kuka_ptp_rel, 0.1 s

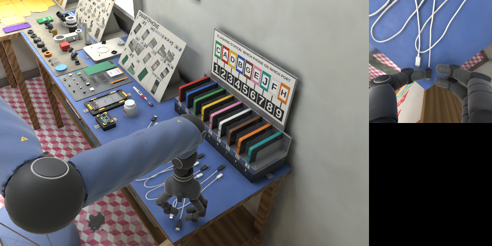R joints 116 87 -137 109 -72 -7 158, 498 -681 34, -4 -3 -100, 68 -73 0, 20, tips 0 -22 158, 15 21 160, -15 21 160. Torso joints 713. Base. Camera 107 -1206 1001, 45 60 -66, 81 -59 1

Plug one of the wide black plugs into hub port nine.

PTP_REL {A1 -0.55, A2 1.24, A3 -0.06, A4 -0.20, A5 1.18, A6 -0.04, A7 -1.83}
GRIP(20.7)
